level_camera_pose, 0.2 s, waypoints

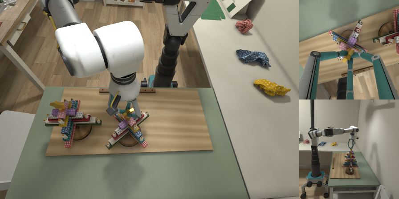R -35 488 232, 1 100 -1, -70 1 72, 2, tips 0 -10 196, 0 6 198, -3 6 197. Base. Camera 740, 8 85 51, 100 -9 0
R491622308501600499430501572002t500500500i500500500m500500500 B500500500

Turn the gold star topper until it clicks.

R491622308500600500430500572071t500537482i456469464m544471467
